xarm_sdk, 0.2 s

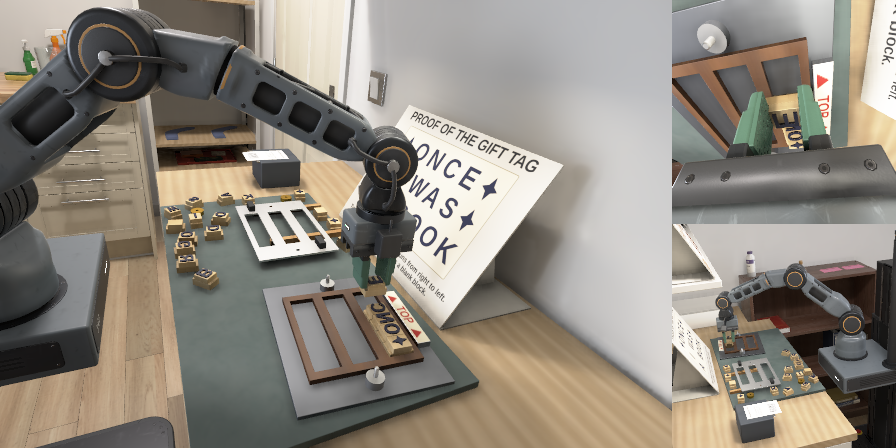R 583 -206 77, 0 -1 -100, 100 -9 0, 27. Base. Camera 303 -653 421, 38 81 -45, 92 -39 8
arm.set_servo_cartesian([583.0, -206.0, 77.2, 180.0, 0.4, 84.9])
arm.set_gripper_position(244)
base.move(0.0, 0.0, 0.0)

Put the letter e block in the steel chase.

arm.set_servo_cartesian([583.8, -205.4, 68.1, 180.0, 0.4, 85.4])
arm.set_gripper_position(163)
base.move(0.2, 0.0, 0.0)
